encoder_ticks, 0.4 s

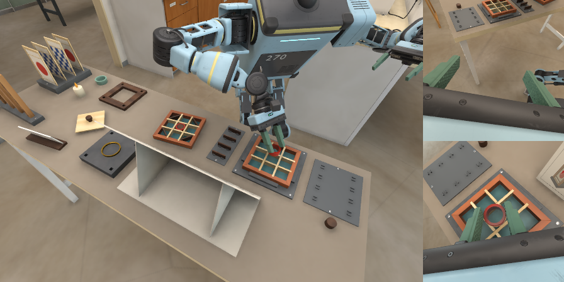R joints 135 59 -111 124 -129 50 61, 569 -215 92, 66 24 -71, 35 -94 1, 38. L joints 10 66 46 134 -60 71 -43, 370 297 199, 36 -78 -52, -93 -32 -17, 110. Torso joints 335. Base. Camera 970 -506 623, -65 12 -75, 17 98 1
3584,2717,791,3455,584,2618,2743,38,2159,2796,2571,3578,1363,2851,1556,110,335,0,0,2048

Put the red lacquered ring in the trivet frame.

3539,2713,791,3445,530,2595,2763,0,2159,2795,2571,3578,1363,2851,1555,110,335,0,0,2048
